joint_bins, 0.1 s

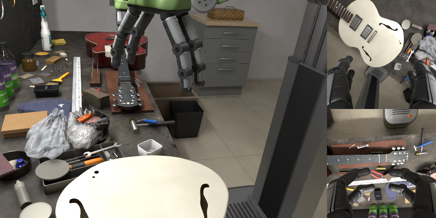R joints 10 20 33 63 111 157 13, 577 -288 267, -1 0 -100, 3 100 0, 37, tips 18 -31 135, 18 22 129, -18 22 129, -18 -22 129. L joints 19 24 60 28 121 148 -130, 591 371 345, 0 0 -100, 63 -78 1, 126, tips 18 74 147, 18 -74 147, -18 -74 147, -18 74 147. Torso joints 842. Camera 684 794 486, -23 -87 -44, -97 22 6

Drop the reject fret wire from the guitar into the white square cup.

128 128 128 128 128 128 128 77 128 127 128 128 128 128 128 128 128 128 128 128 136 127 129 128 127 128 128 255 128 128 128 128 128 128 128 128 128 128 128 128 128
